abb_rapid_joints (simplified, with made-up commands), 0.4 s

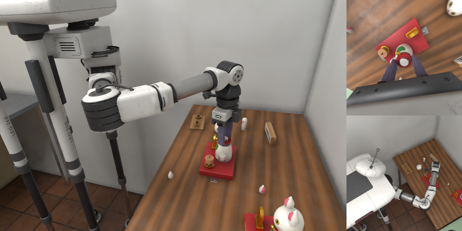R joints 68 94 -84 111 -84 93 -111, 696 -97 106, 1 0 -100, 43 90 0, 41. Torso joints 641. Base. Camera 677 -744 531, -21 86 -47, 98 21 -4
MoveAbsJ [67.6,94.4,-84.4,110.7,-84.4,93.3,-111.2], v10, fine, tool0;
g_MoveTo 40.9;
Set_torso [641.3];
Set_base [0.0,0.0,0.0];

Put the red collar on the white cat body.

MoveAbsJ [67.6,93.5,-85.2,110.8,-85.5,92.9,-111.3], v30, fine, tool0;
g_MoveTo 54.9;
Set_base [0.1,0.0,0.0];
